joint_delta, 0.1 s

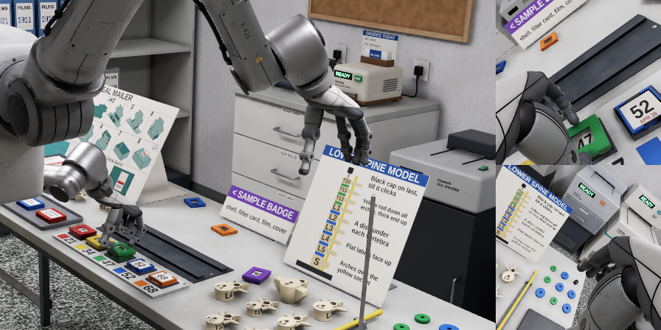R joints 4 139 -22 138 71 -19 68, 487 -427 400, 0 0 -100, 100 0 0, 104, tips 9 -10 133, 25 112 135, 7 113 135, -11 113 131. L joints 15 45 -57 127 8 -82 73, 462 189 34, -12 -4 -99, -99 -5 12, 24, tips 15 -21 122, 18 -75 124, 7 -48 68, -11 -46 60. Torso joints 811. Base. Camera -470 -1332 782, 62 73 -29, 77 -64 5

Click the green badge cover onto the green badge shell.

L484510511503503530502485t501488497i502512496m500500500r500500501 B500500500
